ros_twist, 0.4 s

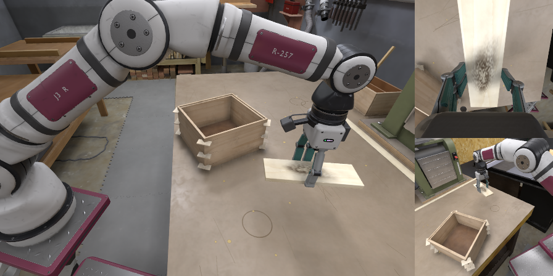R 464 -635 1056, 0 -1 -100, -99 -13 0, 69. Camera 49 -494 1430, 77 20 -61, 25 -97 0

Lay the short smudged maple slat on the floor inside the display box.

twist: {linear: {x: 0.153, y: 0.162, z: 0.047}, angular: {x: 0.00, y: 0.00, z: 0.45}}
gripper: {position: 0.059}
